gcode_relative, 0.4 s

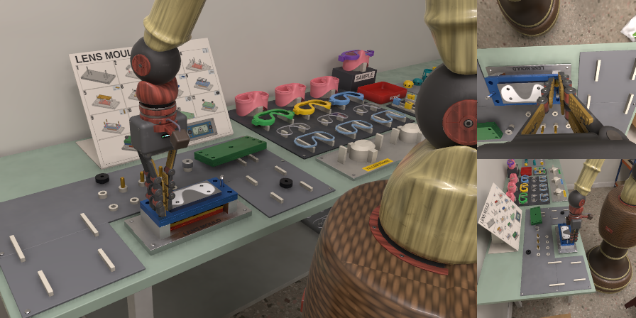R 506 -40 90, 0 0 -100, 51 86 0, 8. Base. Camera 108 604 573, 32 -83 -46, -93 -38 4

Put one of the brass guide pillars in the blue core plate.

G91 G1 X0.0 Y0.6 Z-6.5 A0.0 B0.0 C0.0 S0.0
